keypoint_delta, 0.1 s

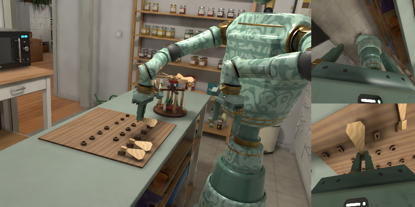R -29 416 1082, -8 100 3, -46 -1 -89, 11. L 297 344 913, 1 100 0, -39 0 92, 110. Base. Camera 504, 3 30 95, 100 -10 0

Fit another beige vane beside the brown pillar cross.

R493484556505501494503501505 L500500500 B500500500
